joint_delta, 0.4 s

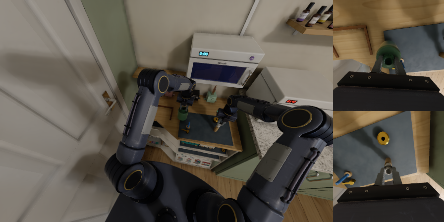R joints 1 54 8 77 -33 56 24, 572 -171 117, 0 0 -100, 0 -100 0, 20. L joints -15 56 -7 71 -16 58 20, 583 105 140, 0 0 -100, 0 -100 0, 32. Torso joints 519. Base. Camera 45 28 786, 57 23 -79, 37 -93 0

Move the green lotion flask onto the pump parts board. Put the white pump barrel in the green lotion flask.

R500500500500500500500480 L432569507431512523568468 B500500500
